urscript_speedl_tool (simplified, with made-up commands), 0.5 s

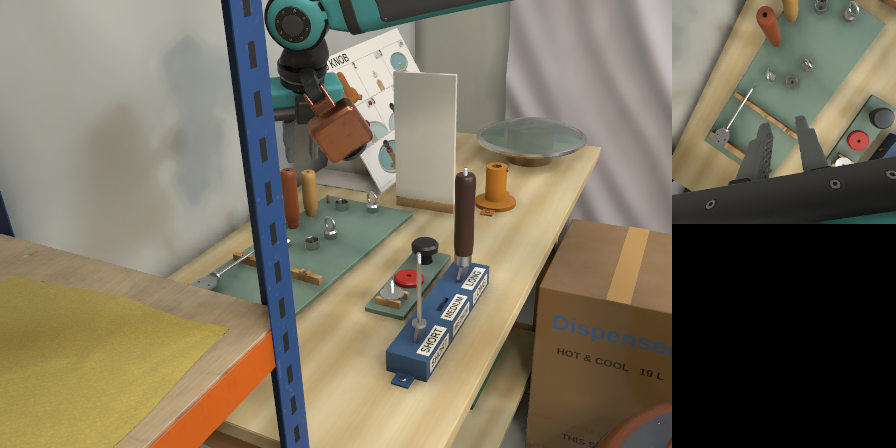R -74 335 947, -10 96 25, 97 3 25, 26. Camera 545, -3 44 90, 100 6 0

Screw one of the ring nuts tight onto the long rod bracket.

speedl(in_tool([0.070, -0.045, 0.177, -0.09, -0.40, 0.39]), a=5)
rq_move(194)
